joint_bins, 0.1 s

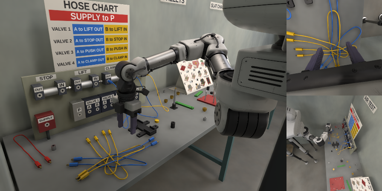R joints 51 112 -90 129 -72 76 160, 594 97 129, -1 1 -100, -100 -10 1, 60. Torso joints 611. Base. Camera 100 468 504, 69 -63 -36, -67 -74 2

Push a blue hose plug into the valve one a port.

127 126 121 129 122 124 130 140 128 128 128 128
